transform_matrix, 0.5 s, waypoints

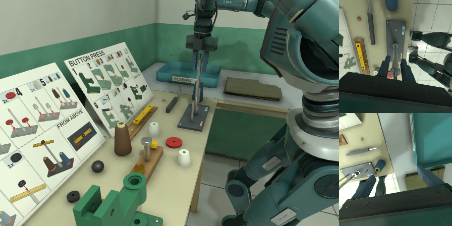R 420 -398 252, 0 0 -100, 0 -100 0, 110. L 365 -118 218, 0 -2 -100, -98 19 0, 29. Base. Camera 236 730 445, 25 -86 -45, -96 -29 3
right matrix: 1.000 -0.001 0.001 0.420 -0.001 -1.000 0.000 -0.398 0.001 0.000 -1.000 0.252; gripper: 0.110
left matrix: -0.192 -0.981 -0.001 0.365 -0.981 0.192 -0.016 -0.118 0.016 -0.002 -1.000 0.218; gripper: 0.029
base: 0.000 0.000 0.000

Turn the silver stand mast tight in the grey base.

left matrix: -0.253 -0.967 -0.001 0.364 -0.967 0.253 -0.013 -0.119 0.013 -0.002 -1.000 0.218; gripper: 0.000
